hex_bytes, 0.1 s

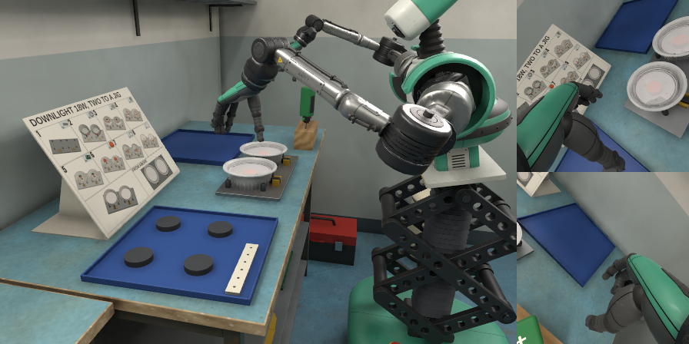R 96 199 1505, -2 100 1, -100 -2 0, 44, tips 15 6 124, 15 87 126, 6 44 75, -10 40 66, -21 39 59. L -38 248 904, 1 100 0, 72 -1 -69, 96, tips 15 12 123, 21 -106 124, 4 -106 125, -12 -107 122, -28 -103 103. Base. Camera 1229, 0 36 93, 100 0 0

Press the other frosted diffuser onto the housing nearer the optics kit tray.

84A7B37EC7FD7FD71989C800800800800800800800800800800800800800800800800800800800800800019800800800800800800800800800800800800800800800800800800
